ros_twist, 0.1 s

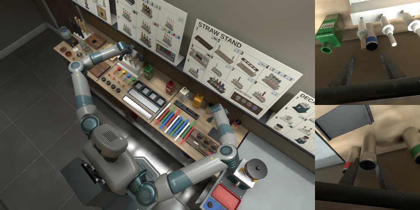R 819 -231 128, 46 -20 -86, 40 92 0, 47. L 725 604 192, 58 7 -81, -12 99 0, 74. Base. Camera 72 -335 1488, 30 34 -89, 73 -69 -2

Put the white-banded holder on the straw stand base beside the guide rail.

right_twist: {linear: {x: -0.216, y: 0.041, z: 0.135}, angular: {x: 0.03, y: -0.08, z: 0.02}}
right_gripper: {position: 0.037}
left_twist: {linear: {x: 0.000, y: 0.000, z: 0.000}, angular: {x: 0.00, y: 0.00, z: 0.00}}
left_gripper: {position: 0.074}
cmd_vel: {linear: {x: 0.000, y: 0.000}, angular: {z: 0.00}}
